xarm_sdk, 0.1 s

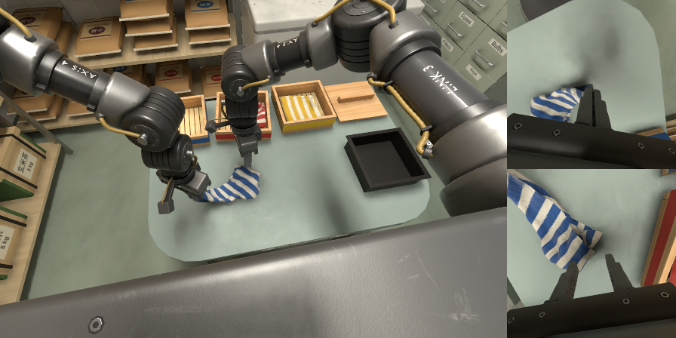R 494 -58 81, -9 0 -100, 99 9 -9, 45. L 385 100 107, 0 -1 -100, 56 83 0, 2. Camera 115 -12 683, 48 -9 -87, -18 -98 0
right.set_servo_cartesian([494.4, -57.8, 81.3, -174.7, -0.6, 95.0])
right.set_gripper_position(345)
left.set_servo_cartesian([385.1, 100.2, 106.6, -179.7, 0.1, 145.9])
left.set_gripper_position(12)

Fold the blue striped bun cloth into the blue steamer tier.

right.set_servo_cartesian([499.1, -57.5, 75.0, -167.8, -0.7, 92.4])
left.set_servo_cartesian([385.2, 99.9, 106.6, -179.7, 0.1, 145.8])
left.set_gripper_position(0)
